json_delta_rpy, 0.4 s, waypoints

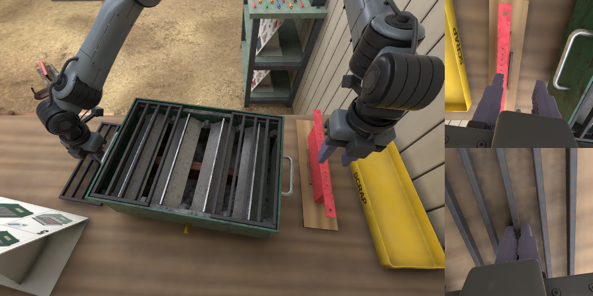R 260 -396 22, 0 0 -100, -9 -100 0, 7. L 308 236 218, 0 0 -100, -8 -100 0, 38. Base. Camera 558 24 640, -51 -6 -86, -9 100 -1

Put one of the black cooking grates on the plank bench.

{"right": {"position": {"x": 0.0, "y": 0.0, "z": -8.0}, "rotation": {"roll": 0.0, "pitch": 0.0, "yaw": 0.5}, "grip": 0.27}, "left": {"position": {"x": 0.7, "y": -0.1, "z": -0.1}, "rotation": {"roll": -0.1, "pitch": -0.3, "yaw": 0.2}}, "base": {"forward": -0.3, "left": -0.2, "turn_left": 0.0}}
